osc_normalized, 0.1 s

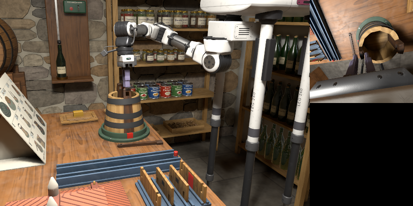R 657 -15 239, -1 13 -99, 0 -99 -13, 20. Base. Camera 935 1109 502, -33 -90 -29, -94 33 2

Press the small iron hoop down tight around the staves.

[0.001, 0.002, -0.015, 0.002, -0.005, 0.002, 0.76, 0.000, 0.000, 0.000]
